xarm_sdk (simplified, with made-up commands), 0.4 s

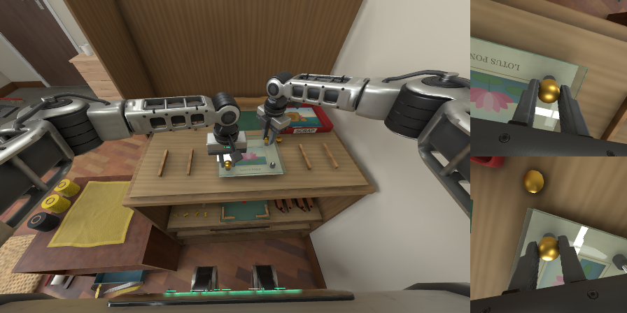R 545 -135 850, 0 0 -100, -83 -55 0, 25. L 432 17 850, 0 0 -100, -8 100 0, 25. Base. Camera 116 -1 1272, 63 -1 -78, -2 -100 0
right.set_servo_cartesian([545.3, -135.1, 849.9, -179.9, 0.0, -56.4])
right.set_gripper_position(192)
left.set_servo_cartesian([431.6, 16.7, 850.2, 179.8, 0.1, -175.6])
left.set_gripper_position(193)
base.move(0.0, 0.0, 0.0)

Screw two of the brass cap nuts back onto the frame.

right.set_servo_cartesian([545.4, -134.9, 850.0, -180.0, 0.1, -110.5])
right.set_gripper_position(145)
left.set_servo_cartesian([430.6, 15.3, 850.2, 180.1, -0.3, -229.7])
left.set_gripper_position(146)
